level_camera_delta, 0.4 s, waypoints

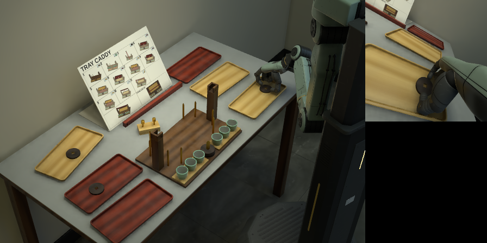R 383 1510 1993, -9 99 -8, -68 0 73, 30, tips 21 23 132, 21 90 132, 8 52 81, -13 49 73. Base. Camera 1524, 0 65 76, 100 0 0

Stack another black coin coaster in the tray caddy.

R465474488500500500485t500504499i501496499m500501497r500501497 B500500500
